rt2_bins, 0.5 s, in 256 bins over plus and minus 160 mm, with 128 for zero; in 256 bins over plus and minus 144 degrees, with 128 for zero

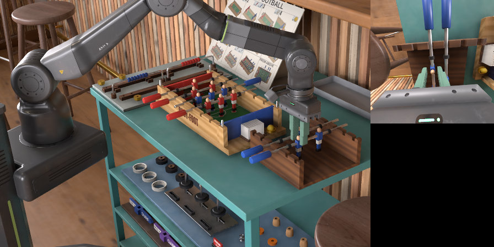R 408 -617 92, 0 0 -100, 33 94 0, 26. Base. Camera -849 -1341 897, 66 59 -46, 64 -77 -7

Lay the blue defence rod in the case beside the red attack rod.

0 128 128 120 128 128 128 238 128 128 128
